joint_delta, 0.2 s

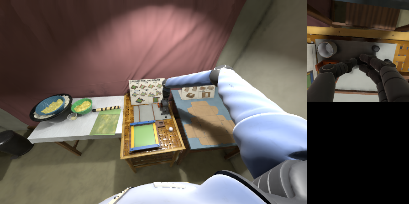R joints 81 28 -117 71 -57 2 -44, 863 -257 36, 0 0 -100, -100 1 0, 5, tips 0 -13 176, 15 14 178, -15 13 178. Torso joints 873. Base. Camera 139 -19 936, 69 -11 -72, -16 -99 0

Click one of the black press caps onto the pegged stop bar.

R517510506522484500507495t500511495i500490496m500492497 B500500500
